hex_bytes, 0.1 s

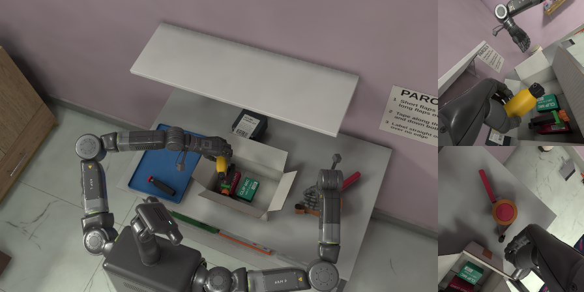R 136 1658 729, -67 67 31, 61 74 -27, 0, tips 15 41 124, 21 51 126, 4 50 125, -12 51 122, -28 53 110. L -177 1628 879, 27 96 10, -96 26 8, 35, tips 16 -19 125, 21 -69 125, 4 -69 125, -13 -68 121, -28 -65 109. Base. Camera 1856, -10 86 50, 99 11 0

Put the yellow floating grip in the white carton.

804804800800800800FFF8008008008008008008008008008008008008008008008476F58427FE83F8B4C90800800800800800800800800800800800800800800800800800800
